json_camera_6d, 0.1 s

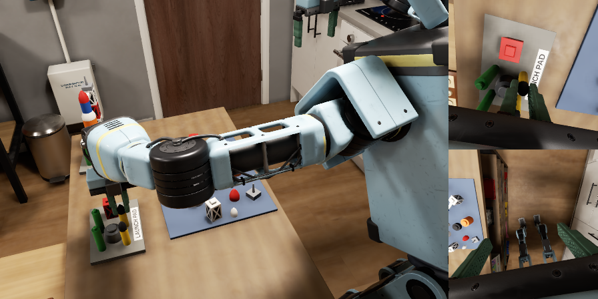R 253 -314 1137, 6 81 58, 85 -34 39, 110. L -257 145 1011, 5 82 58, 96 -19 19, 18. Base. Camera 768, -6 -81 -58
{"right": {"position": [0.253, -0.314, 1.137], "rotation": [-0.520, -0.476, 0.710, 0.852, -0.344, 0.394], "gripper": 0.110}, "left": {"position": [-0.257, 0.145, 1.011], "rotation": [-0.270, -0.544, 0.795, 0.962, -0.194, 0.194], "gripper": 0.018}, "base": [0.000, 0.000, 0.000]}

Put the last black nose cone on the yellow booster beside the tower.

{"right": {"position": [0.253, -0.314, 1.137], "rotation": [-0.520, -0.475, 0.710, 0.853, -0.344, 0.394], "gripper": 0.110}, "left": {"position": [-0.257, 0.145, 1.011], "rotation": [-0.270, -0.544, 0.795, 0.962, -0.194, 0.193], "gripper": 0.000}, "base": [0.000, 0.000, 0.000]}
